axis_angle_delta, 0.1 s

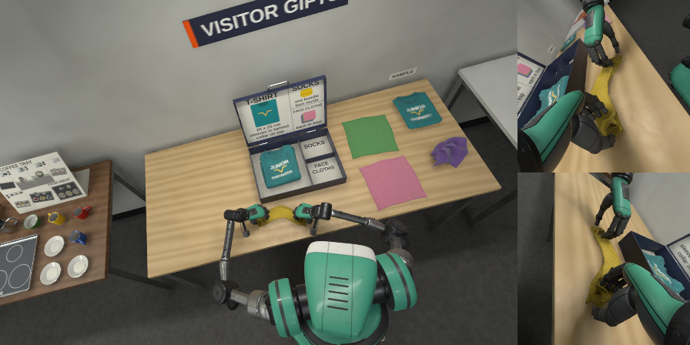R 460 30 822, -1 0 -100, 61 79 -1, 43, tips 15 18 124, 21 76 125, 4 76 125, -12 76 121, -28 78 110. L 513 238 827, 1 -2 -100, -26 97 -2, 42, tips 15 -18 124, 21 -75 126, 4 -75 125, -13 -76 122, -28 -78 109. Base. Camera -13 124 2270, 48 4 -87, -20 -97 -16

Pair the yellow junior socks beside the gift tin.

right position: -0.2 -0.2 1.3; gripper: 4.3; thumb: 0.0 0.0 0.0; index: 0.0 0.0 0.0; middle: 0.0 0.0 0.0; ring: 0.0 0.0 0.0; little: 0.0 0.0 0.0
left position: -0.2 0.4 1.2; rotation: 0.26 -0.93 0.27 0.1; gripper: 4.2; thumb: 0.0 0.0 0.0; index: 0.0 0.0 0.0; middle: 0.0 0.0 0.0; ring: 0.0 0.0 0.0; little: 0.0 0.1 0.0
base: 0.0 0.0 0.0
